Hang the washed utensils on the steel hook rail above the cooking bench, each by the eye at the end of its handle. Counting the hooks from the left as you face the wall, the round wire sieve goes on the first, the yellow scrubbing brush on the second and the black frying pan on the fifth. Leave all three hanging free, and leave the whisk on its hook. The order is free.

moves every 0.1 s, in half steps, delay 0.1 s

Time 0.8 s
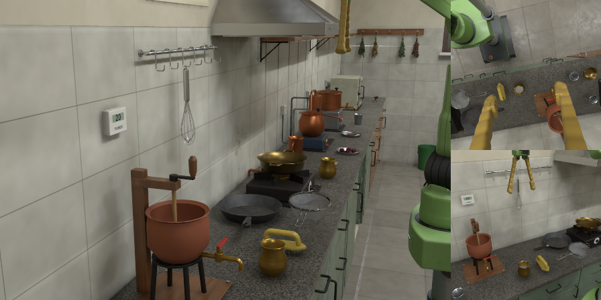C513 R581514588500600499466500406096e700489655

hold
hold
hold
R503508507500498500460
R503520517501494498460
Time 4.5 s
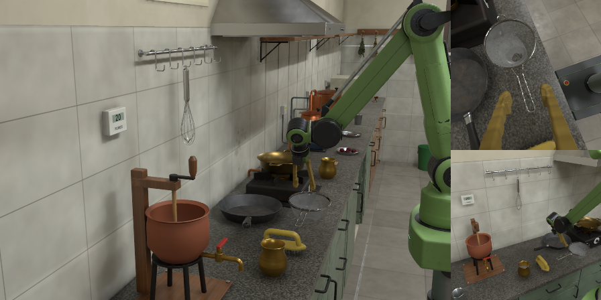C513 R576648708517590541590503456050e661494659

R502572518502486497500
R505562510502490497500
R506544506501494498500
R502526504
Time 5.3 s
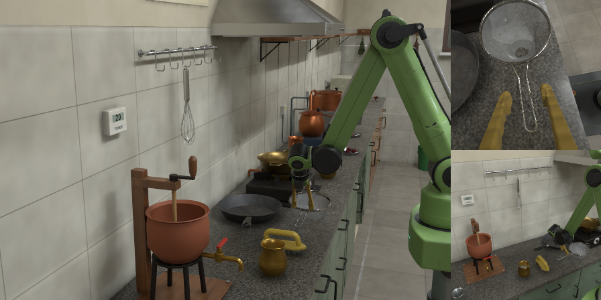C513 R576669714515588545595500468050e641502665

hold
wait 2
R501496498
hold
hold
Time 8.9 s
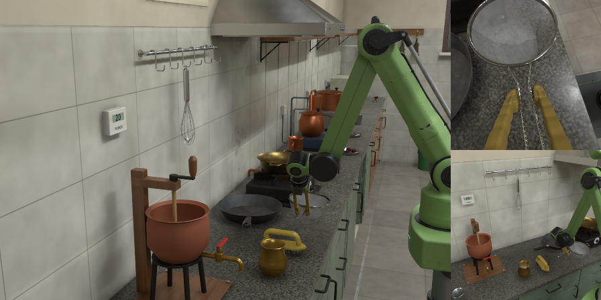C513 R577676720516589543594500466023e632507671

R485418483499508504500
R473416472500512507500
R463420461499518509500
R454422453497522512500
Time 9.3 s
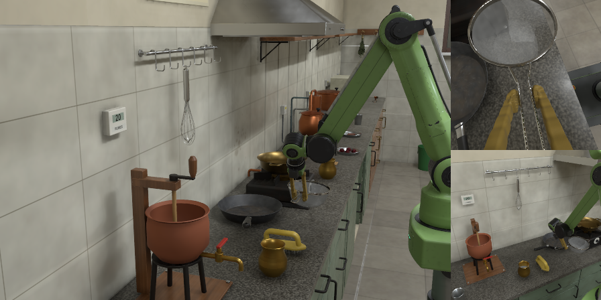C513 R572659716517590541591502458023e647499665

R449422450496524514500
R447422446494526513500
R445422445494526513500
R446424448496526514500
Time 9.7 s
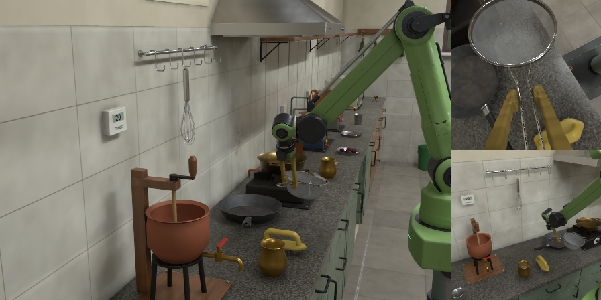C513 R561642704516593534580508441023e658495660

R447424446496526514500
R445422445496526514500
R446422448494526513500
R446424448493524514500
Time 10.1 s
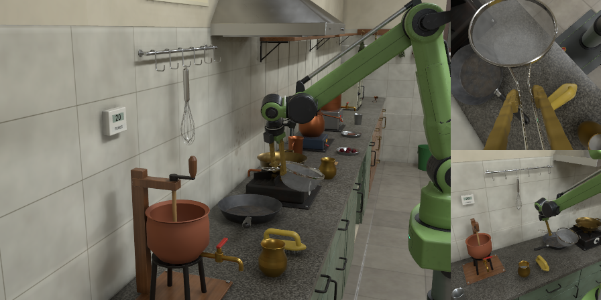C513 R549625693513595527566512426023e664493657

R444424447495524516500
R444422447496526514500
R444422447494526513500
R443424448494526513500
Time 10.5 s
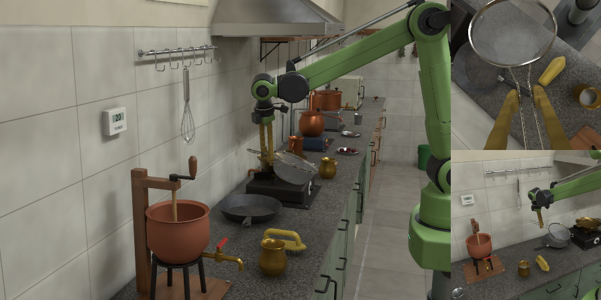C513 R537608681508597521549514414023e666492655

R446422448494526513500
R445422449496526514500
R443422448496524514500
R443422448494524513500
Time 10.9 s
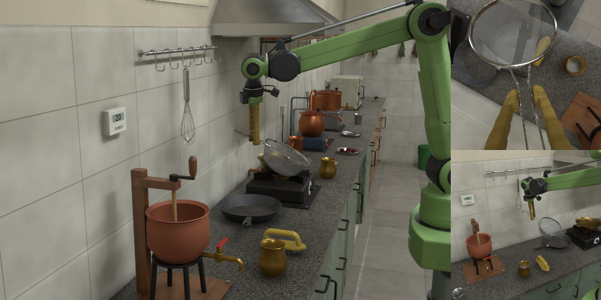C513 R525591670503599516529514405023e665493653

R443422448494524513500
R444422451493526514500
R444422451495526516500
R443422448496524514500
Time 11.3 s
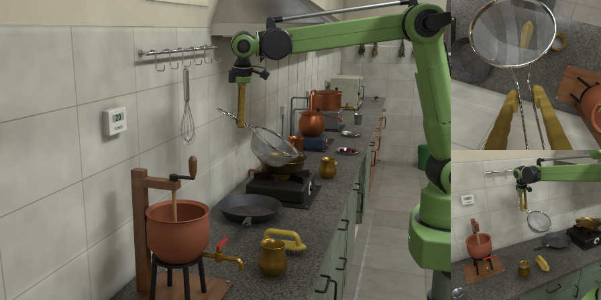C513 R512574659496599511509511401023e661494652

R443420448494524513500
R445420449494524513500
R444422451496526514500
R442422450496526514500
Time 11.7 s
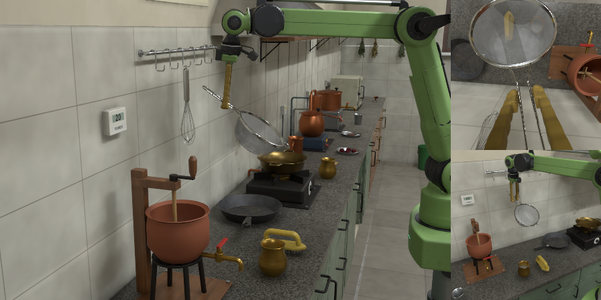C513 R500557648489599509489508401023e654496650

R444424451494524513500
R445432459494520513500
R446442469495518511500
R444458483497514508500
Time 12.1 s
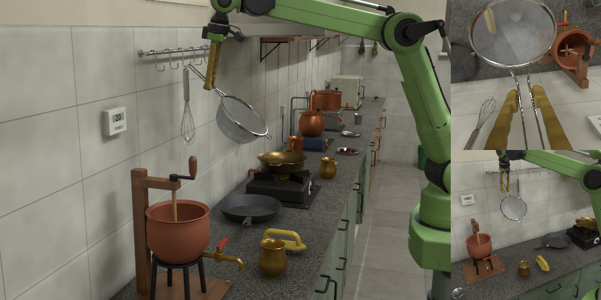C513 R488541638482598507472502404023e643500647

R447474497498508506500
R455488506
R465494510
R475498510
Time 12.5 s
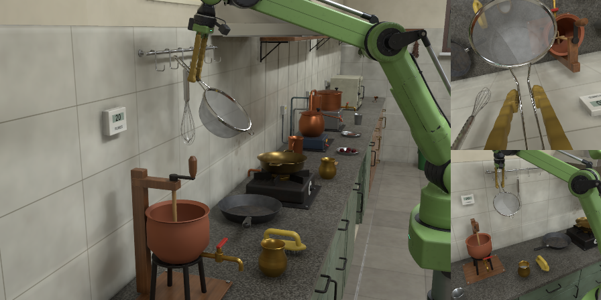C513 R477537638480598507467500406023e630507645

R485498505
R496494499
hold
hold
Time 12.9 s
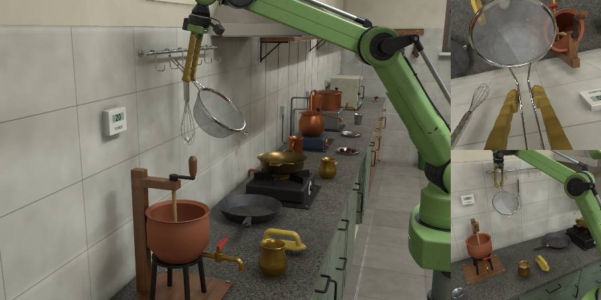C513 R473537639479597507467500406023e625510645

hold
hold
hold
hold
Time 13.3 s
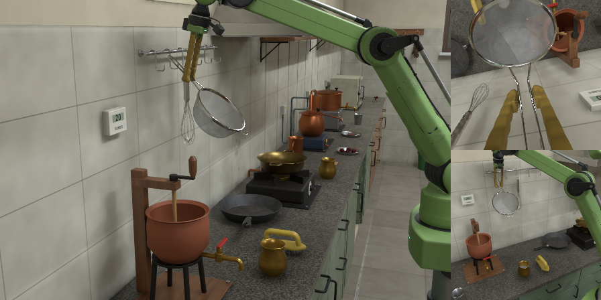C513 R473537639479597507467500406023e625510645

R504496498
hold
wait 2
R499496497499500494500
R497496498497500491500
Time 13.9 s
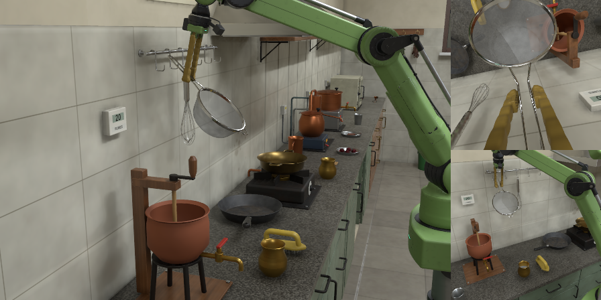C513 R473536639479598507467500406023e625510645

R492498497497502491500
R498498496496502492500
R499496494497500493500
R497496498497500493500
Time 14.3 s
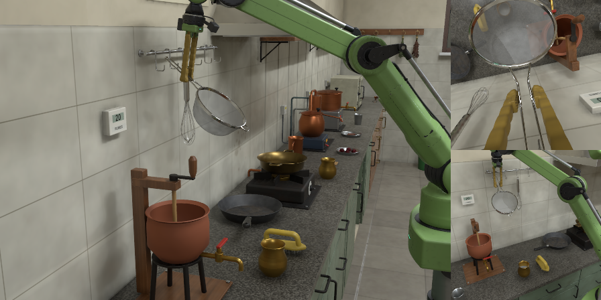C513 R472537638485599505466500406023e616517645

R499498497497500493500
R507502497499500494500
R510504499499500497500
hold
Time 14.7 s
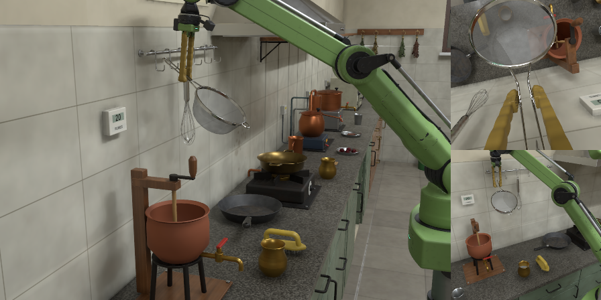C513 R471537638490599503466500406023e608524645

R507500500
hold
hold
hold
R496500499502500504500
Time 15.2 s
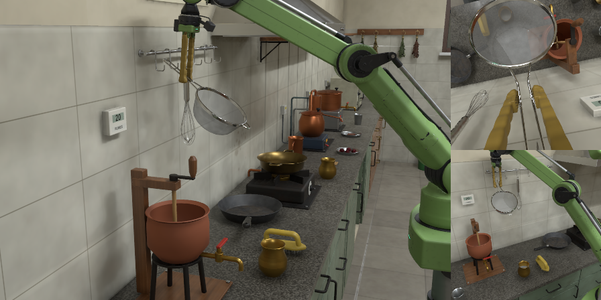C513 R471537638490599503466500406023e609523645

R490506501503500509500
R490518501505500515500
R489520502505500518500
R486522503507500519500
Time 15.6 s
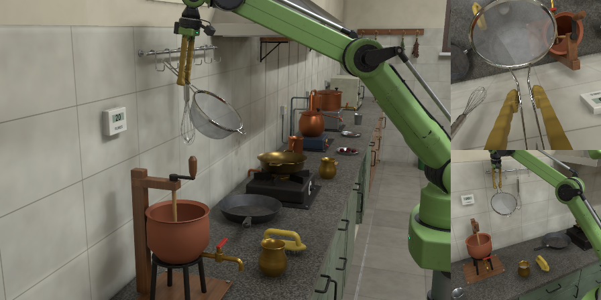C513 R469539638486599505466500406023e616517645

R486524503507500519500
R491520503507500522500
R485520505510500525500
R478518507511500527500
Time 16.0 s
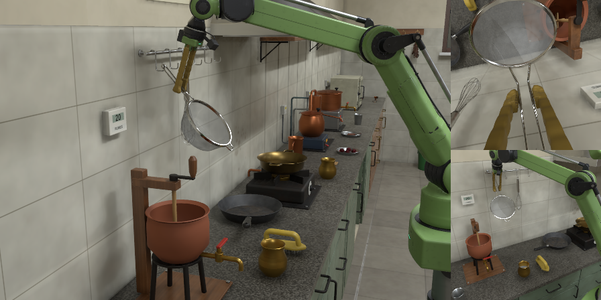C513 R465546640469594510466499406023e628509645

R480512508510500528500
R480510508510500528500
R480508508510500528500
R478508507510500528500
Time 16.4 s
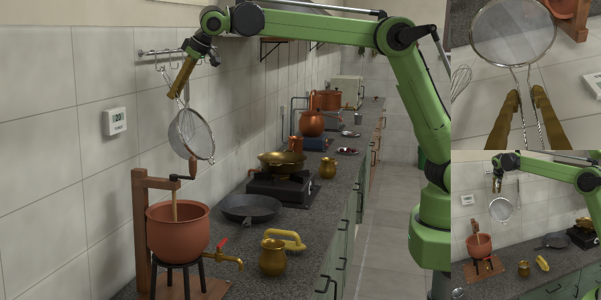C513 R460550642450584518466499406023e638503645

R478506507510500528500
R481504507510500528500
R482502505510500525500
R488500504508500520500
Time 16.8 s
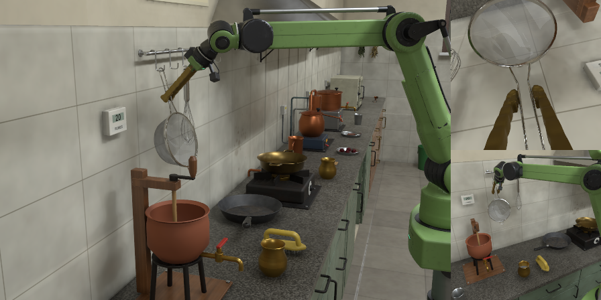C513 R455552643434572523466499406023e644500645

R494498501506500513500
R500498500503500507500
R503496499
hold
